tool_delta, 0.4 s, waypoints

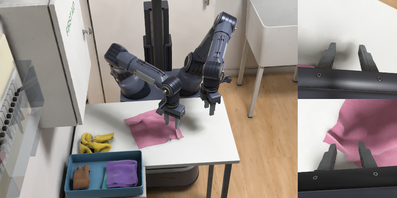R 44 1229 1209, 0 100 -1, -84 1 54, 41. L 217 1191 1258, 0 100 0, 32 0 -95, 43. Base. Camera 2169, -3 66 75, 100 5 0

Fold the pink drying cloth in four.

R490557490500500556500 L471519503499500540500 B500500500
